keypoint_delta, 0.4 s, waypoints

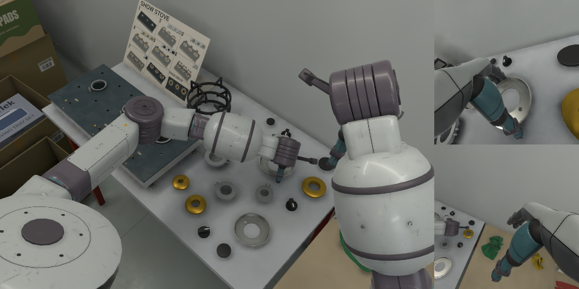R 286 601 486, 0 100 0, 77 0 63, 119, tips 21 -14 152, 30 130 154, 6 130 155. L 236 1166 852, -5 100 4, -6 4 -100, 119, tips 24 18 150, 31 -128 154, 6 -127 154. Base. Camera 1183, 1 78 62, 100 -1 0

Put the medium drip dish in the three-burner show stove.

R501500501t500500500i500500500 L500496500502500511499499492t503479505i500510503m500510501 B500500500
